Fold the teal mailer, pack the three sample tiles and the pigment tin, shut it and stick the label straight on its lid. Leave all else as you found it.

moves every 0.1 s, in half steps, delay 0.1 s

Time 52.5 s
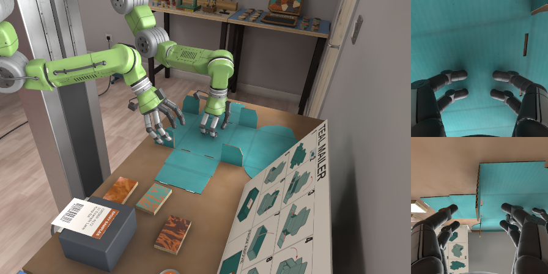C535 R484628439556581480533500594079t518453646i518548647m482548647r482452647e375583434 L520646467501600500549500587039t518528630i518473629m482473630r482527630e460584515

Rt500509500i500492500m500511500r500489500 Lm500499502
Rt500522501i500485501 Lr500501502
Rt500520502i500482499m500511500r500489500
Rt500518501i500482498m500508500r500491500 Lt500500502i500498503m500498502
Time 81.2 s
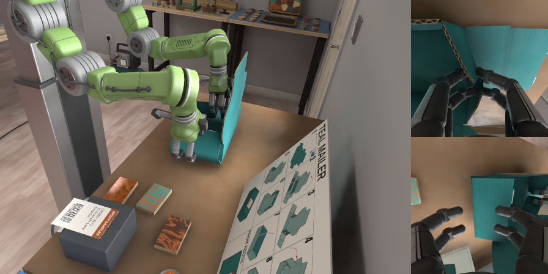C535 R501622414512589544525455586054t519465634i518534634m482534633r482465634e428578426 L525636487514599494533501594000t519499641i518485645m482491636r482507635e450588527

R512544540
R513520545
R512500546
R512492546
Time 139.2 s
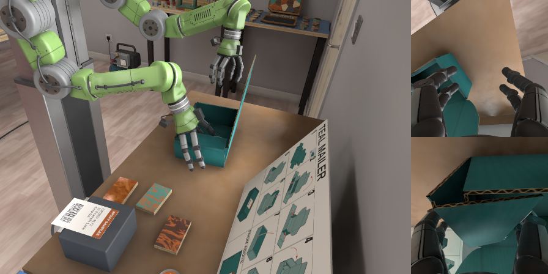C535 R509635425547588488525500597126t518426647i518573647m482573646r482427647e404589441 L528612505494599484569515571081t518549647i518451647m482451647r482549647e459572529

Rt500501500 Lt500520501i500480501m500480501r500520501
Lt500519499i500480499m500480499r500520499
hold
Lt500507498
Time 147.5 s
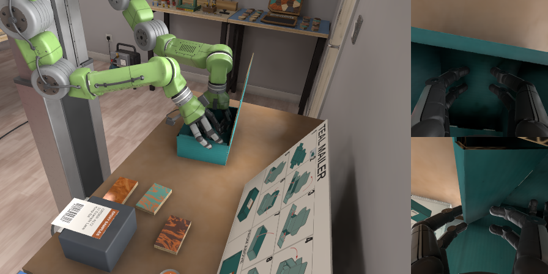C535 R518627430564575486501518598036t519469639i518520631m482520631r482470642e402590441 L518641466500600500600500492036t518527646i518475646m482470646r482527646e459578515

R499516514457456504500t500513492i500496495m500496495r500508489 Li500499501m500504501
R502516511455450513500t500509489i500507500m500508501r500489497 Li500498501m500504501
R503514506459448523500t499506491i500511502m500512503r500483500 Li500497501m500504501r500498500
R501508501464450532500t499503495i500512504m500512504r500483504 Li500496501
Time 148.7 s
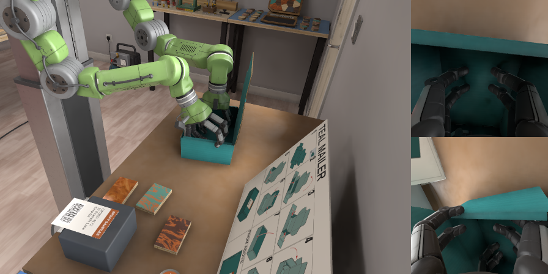C535 R516632430550585487425551543045t520467636i518528634m482533635r482467635e408589440 L518641466500600499600500492038t519527646i518473646m482474646r482526646e459578515

Rm500501500r500499501 Li500494502
Rr500499501 Li500493502m500499502
R497504494494492503500i500507502m500501500 Lm500498501r500505501
R499498493496496496500 Lt499501500
R500492492497498484500
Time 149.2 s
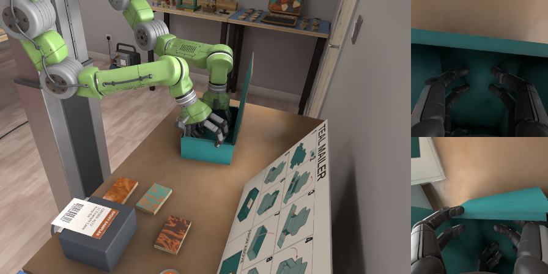C535 R516631430550585487425551543045t520467636i518528634m482534636r482465636e408589440 L518641466500600500600500492038t519527647i518473646m482474647r482527646e459578515

R500488494491494475500 Lr500505501
R500488500483490472500t500500499i500502500m500499499 Li500493502m500497502
R501494504475484482500t500499500i500503501m500502500r500499500 Lt500501501i500492502
R504502507472480499500
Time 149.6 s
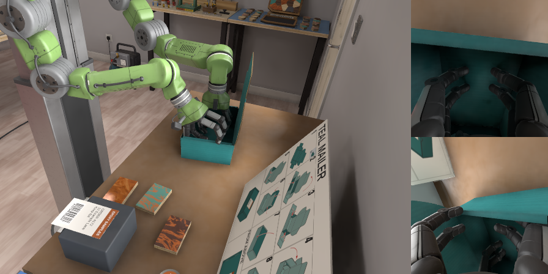C535 R516629429563576484433564539054t518465636i518535636m482534636r482465636e401589441 L518641466500600500600500492038t518528647i518473646m482474646r482527646e459578515

R505516506480486505500 Lm500496502r500505502
R506528500491494505500 Lt501501500i500491502r500505501
R503534497 Lt501502500m500495502
R500536497 Lr500505501
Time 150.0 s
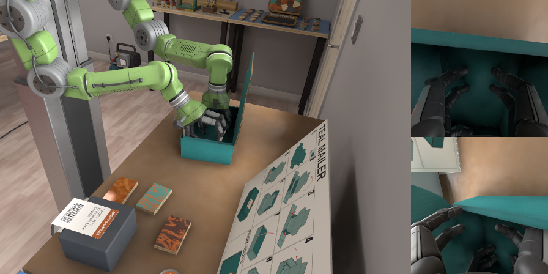C535 R517631431565573480430568523057t518463636i518536636m482536636r482465636e400589440 L518641466500600500600500492038t518527647i518473646m482474646r482528647e459578515

R497538497
R499540496t500504501 Li500490502m500493502
R502538496t500506502 Lt500499500
Rt500508502 Lm500492502
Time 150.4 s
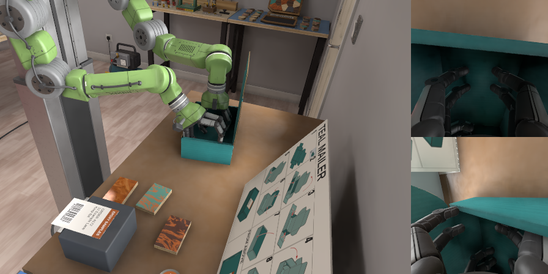C535 R517633431567571479432570522061t518458634i518535636m482536636r482464636e399590440 L518641466501600500600499492040t519529647i518473646m482475646r482529647e459578514

Rt500509503i500502500 Lm500491502r500503501
Rt500512502 Li500489502
Rt500514501i500503500 Lm500490502
Rt500516500 Lr500503501
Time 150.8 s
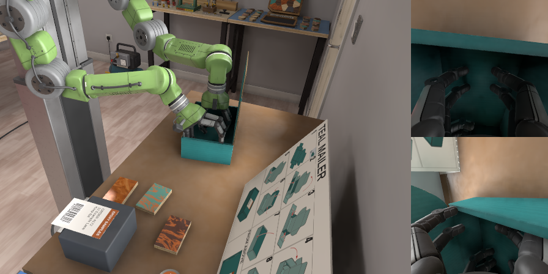C535 R517633431567571478433571522064t519456636i518536636m482536636r482464636e399590440 L518641466501600500600499492039t519528647i518473646m482474646r482529647e459578515

Rt500517500i500502501 Li500489502m500489502r500503501
Rt500519499 Lr500503501
Rt500520499
R499532496508500512500t500520498 Lm500489502
R499524499514500509500t500521497 L495522510m500488502r500503501
R496518501517500509500t500521496i500499500 L495520510503502503500
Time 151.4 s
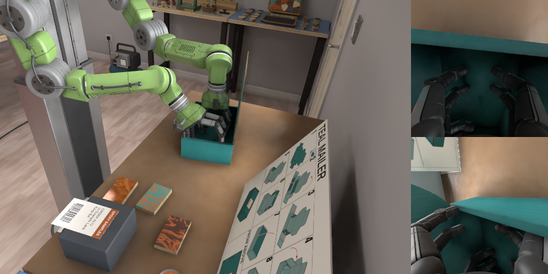C535 R517633431568570479433571522063t519459638i518538636m482536636r482464636e399590440 L518641466501600500600499492040t519528647i518472646m482474646r482528647e459578514

R490520501514506509500t500521496 L495518507501506501500
R480522502508514509500t500521495i500498499 L495518507503512500500i500491502
R470524503507518507500t500521494 L494518508503516500500m500491501
R466524504507520507500t500522493 L492520510503518500500i500494502
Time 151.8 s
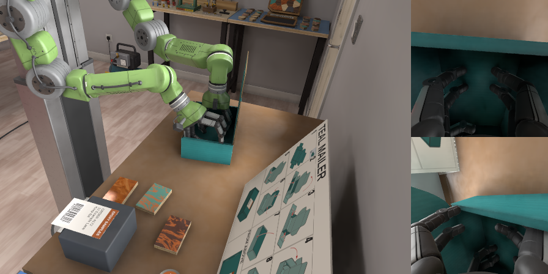C535 R517632431567572480434569528061t519461638i518537636m482536636r482464636e398590440 L519641466500600500599500488044t519528647i518468647m482470647r482528647e459578515

R466524504507520507500 L494520508503518500500i500496502m500494501
R470524503507518507500t500522492 L495520507503516500500i500498502m500496501
R477526502t500522492 Li500501502m500498501
Rt500522492 L497520508i500503501m500500501
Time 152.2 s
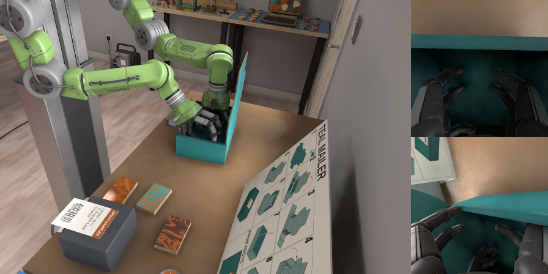C535 R513631432564572473437569536058t518462638i518536636m482536636r482464636e397589440 L518641466500600501597501475047t519528647i518465647m482466647r482528647e460577514

Li500504501m500501501
Rt500522491 Li500506501m500502501
R487524501505506506500 L498518507i500507501m500503501
R490520504513510505500i500501500 L498510507i500508500m500503500
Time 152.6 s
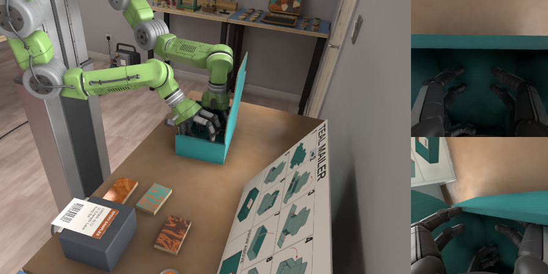C535 R512631432564572472438569537056t518464636i518535636m482536636r482464636e397589440 L518641466499600501597501475046t519528647i518466648m482467647r482529647e459577514

R494510508517514504500 L498492507i500508500m500504500
R497488511514512504500i500501501 L498454507i500508499m500504499r500501500
R499462514t501517494 L497414506499500499500i500503499r500498500
R499434511t500507498 L494396508i500500499r500497499
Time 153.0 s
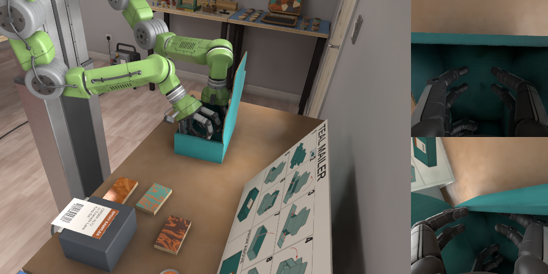C535 R512629433561574473440566545041t518479630i518536636m482536636r482464636e397589440 L518635467500600501597501474038t519528647i518474648m482471647r482531647e458577515

R498410507t500490505 L496406522500498500500i500498499
R493406498t500483507i500499499 L507440553
R488418484505506506500t500484505 L515474570
R479458459523522520500t500490502 L510492547
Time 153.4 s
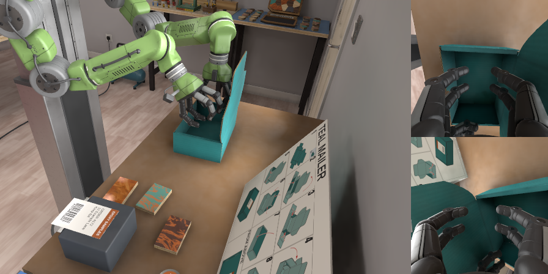C535 R512611434561575474440565546049t518471634i518536636m482536636r482464636e401588440 L518619474500600500597500475040t519528647i518472647m482472647r482528647e457572518

R472494439539540532500t500496501 L505498517
R468508429546548536500
R465508426548550538500 L499500499
R463510426548548538500
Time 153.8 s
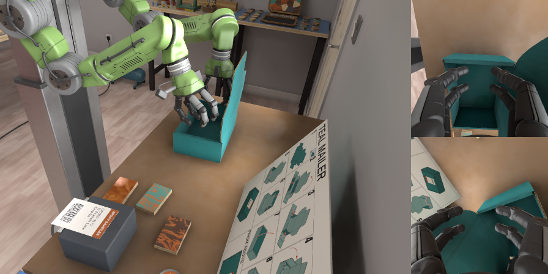C535 R505609422536592484446535577055t518465636i518536636m482536636r482464636e411585440 L520618478500600501597500475040t519528647i518472646m482472647r482528647e457571520

R463510426548548538500
R464510427548548538500
R469508436544544533500
R481504464526526520500
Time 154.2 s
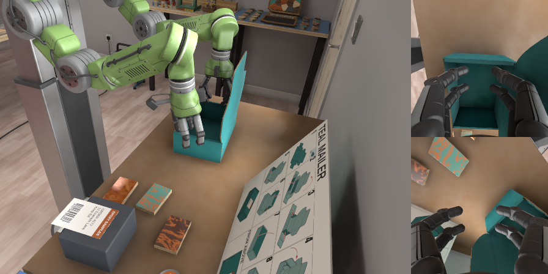C535 R497612407509599510473493596055t518464636i518536636m482536636r482464636e425578432 L519618478500600501597500475040t519528647i518472646m482472647r482528647e457571520

hold
hold
hold
hold
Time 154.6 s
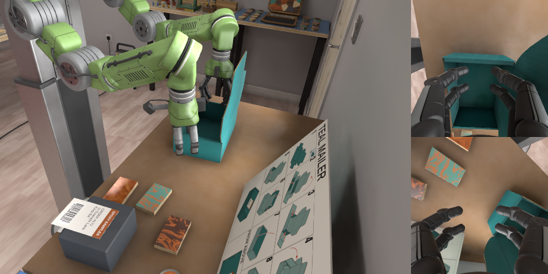C535 R496612404504598517481484597055t518464636i518536636m482536636r482464636e428575427 L519618478500600501597501475040t519528647i518472646m482472647r482528647e457571520

hold
L500500503
R497498500
R497498500
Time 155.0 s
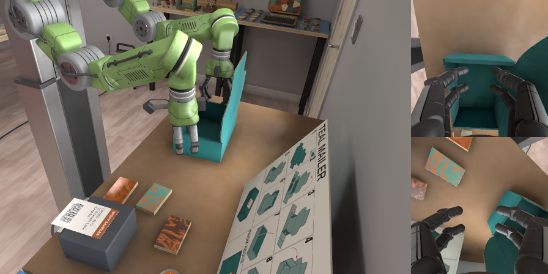C535 R496612404504598517481484597055t518464636i518536636m482536636r482464636e428575428 L519618478500600501597501475040t519528647i518472646m482472647r482528647e457571520

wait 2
Rt500499501i500501501m500500501r500499501
Rt500493505i500507505m500507505r500493505
Rt500484510i500520511m500519511r500480511
Rt500470510i500527511m500526511r500473511
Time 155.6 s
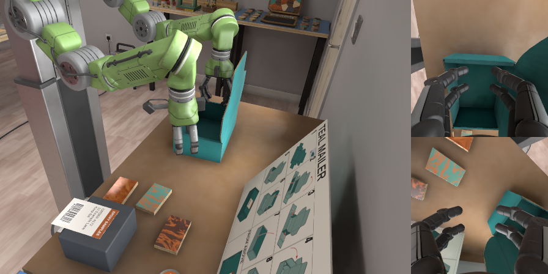C535 R496612404504598517481484597059t518463638i518537637m482538637r482462637e428575427 L519618478500600501597500475040t519528647i518472646m482472647r482528647e457571520

Rt500471506i500530506m500530506r500470506
Ri500520501r500480501
Rt500490499m500511499
Rr500497499
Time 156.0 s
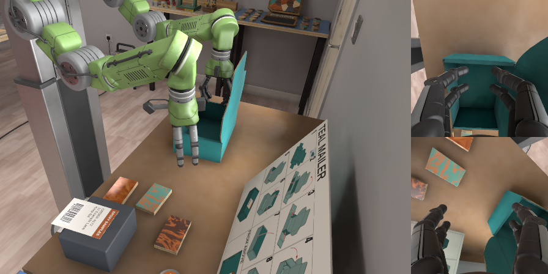C535 R496612404504598517481484597125t518430647i518571647m482571647r482429647e428575428 L519618478500600501597501475040t519528647i518472646m482472647r482528647e457571520

hold
R497500500t500503500i500498500m500499500r500502500 L499500501t500498500i500501500m500502500r500498500
R496508471497510503500t500509500i500493500m500493500r500507500 L497508508500504500500t500496499i500504499m500505499r500496499
R493518436493520504500t500511500i500488500m500488500r500512500 L498518518500508500500t500488497i500516496m500516496r500484496
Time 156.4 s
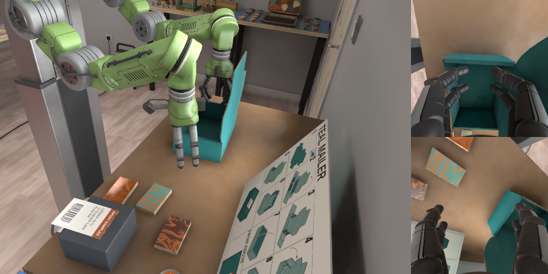C535 R496612404504598517481484597126t518427647i518574647m482574647r482426647e428575427 L519618478500600501597501475040t519528647i518472646m482472647r482528647e457571520

R494526416493526504500t500506502i500490503m500490503r500510503 L498524515t500499500i500501500m500502500r500499500
R493526412490528504500t500497500i500501500m500501500r500499500 L498524507i500498501m500498501r500501501
R492526410490528504500t500499499i500499499m500499499r500501499 L499522501i500494502r500506502
R493526412490528504500i500500498m500500498r500500498 L496520501i500497501
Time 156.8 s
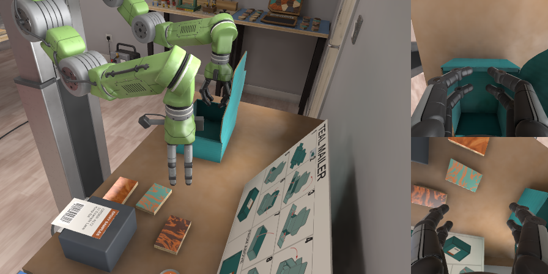C535 R495617388503599511498489599113t518435648i518564648m482564648r482436648e431576422 L519622481500600501596500472027t519521645i518478645m482479646r482522646e455573521

R494526413490528504500t500504499i500498499 L497520503t500505502i500497502
R496526412490528504500t500508501i500491501m500491501r500509501 Lt499506502i500496502
R497528411488528505500t500521502i500470502m500470502r500530502 L498508504i500495503
R497526413488526505500t500501500i500498500m500497500r500503500 L497494506t499507502
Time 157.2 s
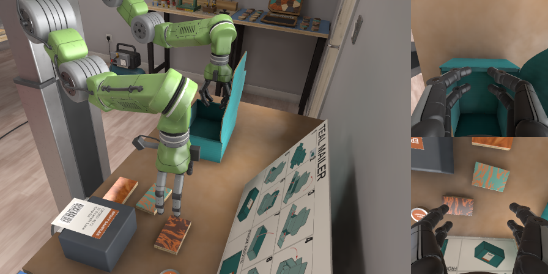C535 R493623368502600505519495598108t518438647i518562647m482562647r482438647e435576414 L519623480501600501596499472027t519521645i518478645m482476647r482524646e456573521

R497516443491518502500t500495499i500508499m500507499r500492499 L501466518t500508502i500493503
R497504479 L502436538t500503501
L501440543497488503500t500498500i500500499
R494494505i500503499r500497499 L497464532496474504500i500502499
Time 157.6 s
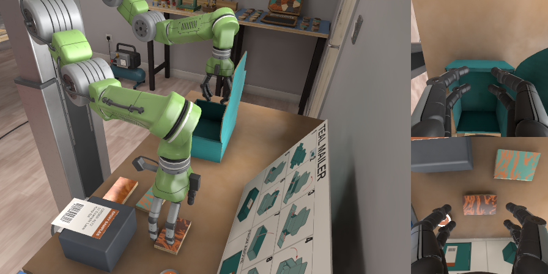C535 R493627355499600501532500595104t518439647i518559648m482559648r482441648e437574408 L520616484500600501596500472040t518529647i518472648m482476647r482525646e455571522

L499482525496466504500t500497499i500503499
L502488526497464506500
L504490529495466507500
L503488533495466507500
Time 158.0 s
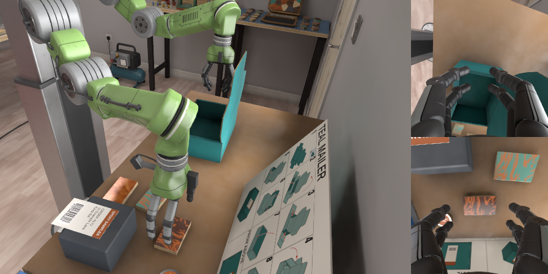C535 R493627356500600500532500595108t518439647i518562647m482561647r482438647e437574408 L520611490497600497600503494035t518525647i518474647m482476647r482525646e455569524

Re501502499 L500488535494466505500e495486513
L498488537496466504500e494482514
Re501498499 L497486538497466506500e495484513
Re501500499 L500486538497464506500e497486511
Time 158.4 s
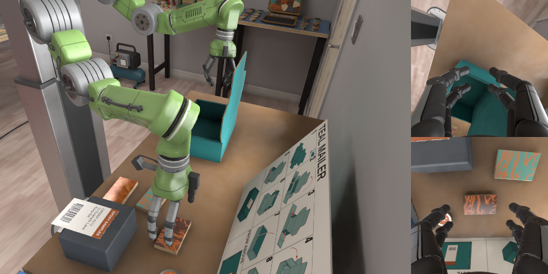C535 R493627355500600500532500595108t518439647i518562647m482561647r482438647e437575408 L521609496494600492598507519034t518525646i518475647m482476647r482525646e454567527

Re501504499 L501488537494464505500e495486513
L501490534494466505500e495490510
Re501500499 L500488535496466504500e495490510
Re501502499 L500488535497466506500e495488510
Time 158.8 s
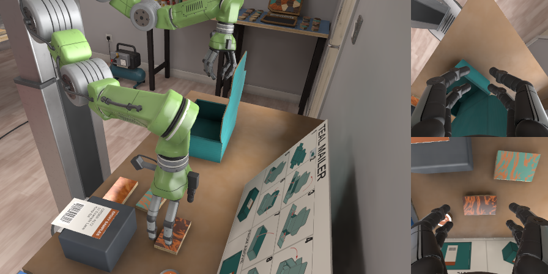C535 R493627356500600500532500595108t518439647i518562647m482561647r482438647e437575408 L521606504493599486589512543034t518525646i518475647m482476647r482525646e452564530

L498488537497466506500e497490508
L500488535496466504500
L499490525497478503500
L499498511499492501500
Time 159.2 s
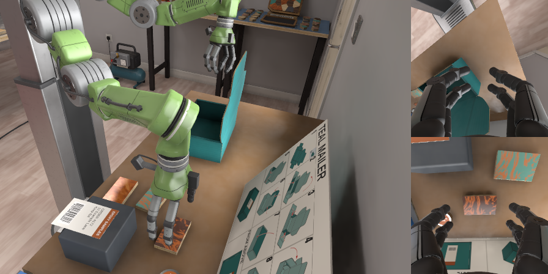C535 R493627356500600500532500595108t518439647i518562647m482561647r482438647e437575408 L521603512494598481573517566034t518525646i518475647m482476647r482525646e451562532

hold
hold
R499528501500502500500t500503500i500499500r500501500
R499556501t500507500i500495500m500497500r500505500
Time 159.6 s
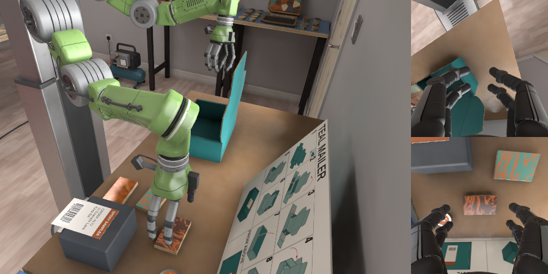C535 R493627356500600500532500595108t518439647i518562647m482561647r482438647e437575408 L521603512494598481572518567034t518525646i518475647m482476647r482525646e451563532

R499564501t500506500
R499554501t500503500i500495500m500497500r500505500
R497540503i500495500m500496500r500505500
R499522501i500495500r500505500
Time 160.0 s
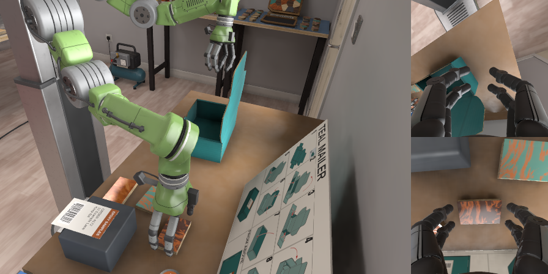C535 R493639356499600500532500595097t518445647i518558647m482559647r482442647e437576409 L521603512494598481572517567034t518525646i518475647m482476647r482525646e451563532

R499510501t500501500i500495500m500496500r500505500 L497498503
R499504501t500502500i500495500m500496500r500505500
Rt500503500i500495500r500505500
R497506500t500503500i500495500m500495500r500505500
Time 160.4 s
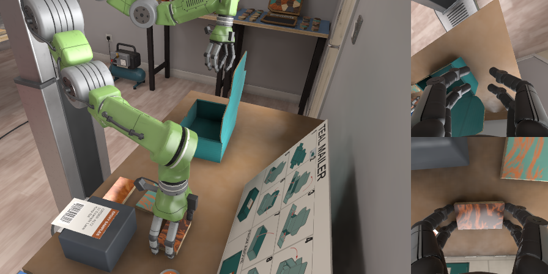C535 R493642356500600500532500595092t518445647i518553646m482556647r482448647e437577409 L521603512494598481572517567034t518525646i518475647m482476647r482525646e451562532

Rt500503500i500499500m500495500r500501500
Rt500503500
Rt500503500m500495500
Rt500498500m500494500
Rt500498500m500499500
Rt500504500i500492501m500493501r500508501
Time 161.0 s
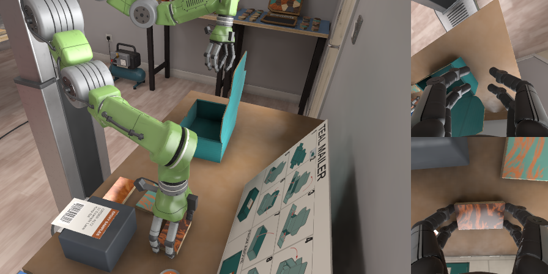C535 R493642355500600500532500595089t518448647i518553646m482553646r482449646e437577409 L521603512494598481572517567034t518525646i518475647m482476647r482525646e451563532

Rt500510500i500484501m500486501r500515500
Rt500514500i500479500m500480500r500521499
Rt500512500m500480500
R496506501
hold
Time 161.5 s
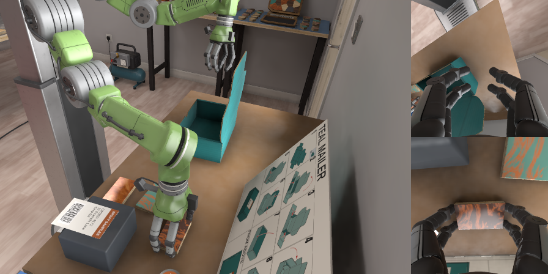C535 R493642355500600500532500595085t518450647i518551646m482552646r482451646e437577408 L521603513494598481572517567034t518525646i518475647m482476647r482525646e451563532

R496502501
R496478501
R496448501
R500414503
R499400514
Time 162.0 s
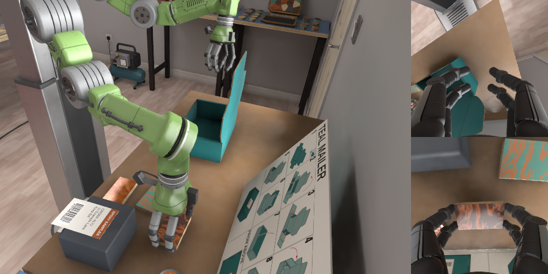C535 R493635355500600500532500595085t518450647i518551646m482551647r482451646e437577409 L521603512494598481572517567034t518525646i518475647m482476647r482525646e451562532

R502408541
R505430574
R509458597501498501500
R510480610
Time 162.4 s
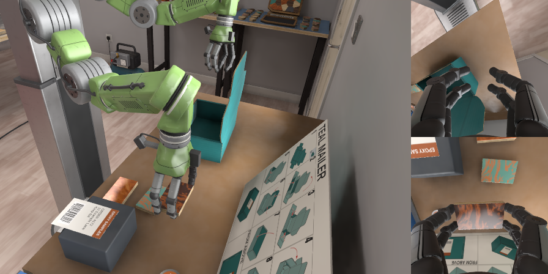C535 R494618366501600499532501595085t518450647i518551646m482551647r482451646e436576413 L521603512494598481572517567034t518525646i518475647m482476647r482525646e451562532

R510490612
R510492612501498501500
R510492612
R510492612503498500500
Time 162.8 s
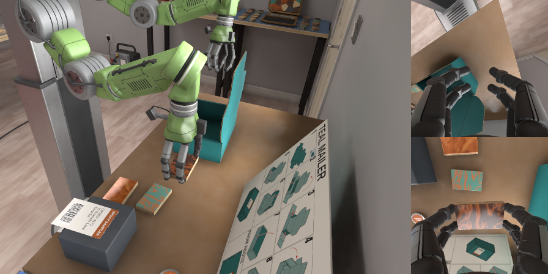C535 R496616389500600498531502595085t518450647i518551646m482551647r482451646e432579424 L521603512494598481572517567034t518525646i518475647m482476647r482525646e451562532

R513494612
R517494611
R524496610
R529498609503498500500
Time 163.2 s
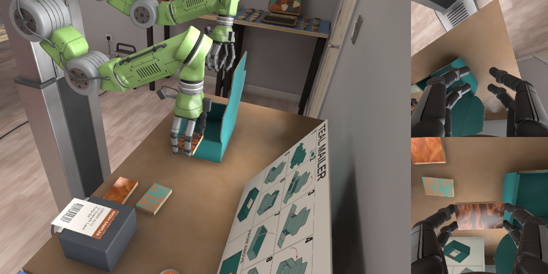C535 R499615413500600499531501595085t518450647i518551646m482551647r482451646e430580432 L521603512494598481572517567034t518525646i518475647m482476647r482525646e451562532

R529500609
R527500608
R527498608501498499500
R526500606
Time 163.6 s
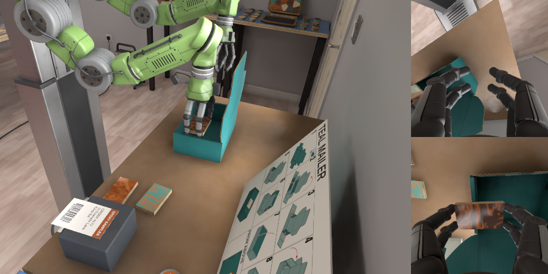C535 R506615436500600499530501595085t518450647i518551646m482551647r482451646e433580438 L521603512494598481572517567034t518525646i518475647m482476647r482525646e451562532

R525514602
R522534590503498500500
R515566559
R506590527
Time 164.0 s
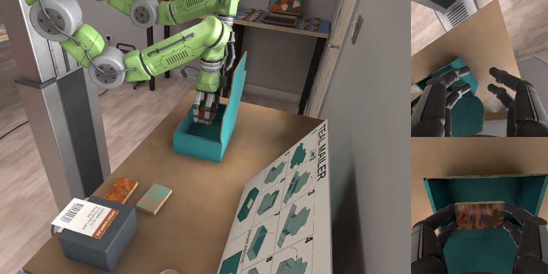C535 R511620456499600499528501596085t518450647i518551646m482551647r482451646e439581445 L521603513494598481572517567034t518525646i518475647m482476647r482525646e451562532

R498590507
R496576498
R497554497
R497534497500500497500
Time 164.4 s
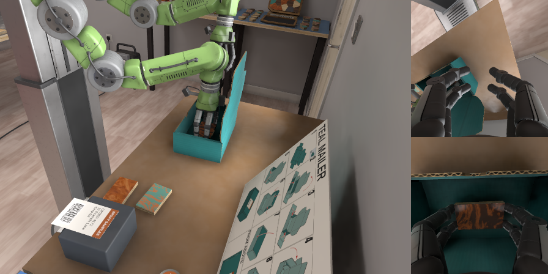C535 R511639458499600500528501596085t518450647i518551646m482551647r482451646e437584446 L521603513494598481572517567034t518525646i518475647m482476647r482525646e451562532

R499516499
hold
hold
hold
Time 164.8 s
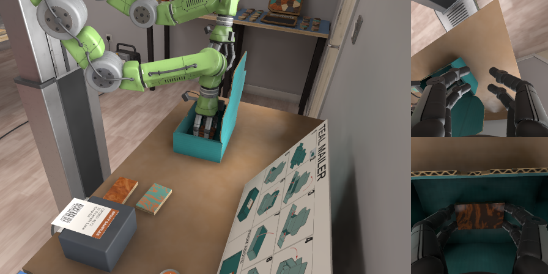C535 R512641458500600500528500596085t518450647i518551646m482551647r482451646e436585446 L521603513494598481572517567034t518525646i518475647m482476647r482525646e451562532

R496506498t500506500i500490500m500491500r500510500
Rt500499500i500500501m500499500r500500501
Ri500501500m500501500r500499500
R499500499t500499500i500502500m500502500r500499500
R497474500t500498500i500503500m500502500r500498500
R499440499t500497500i500503500m500503500r500498500
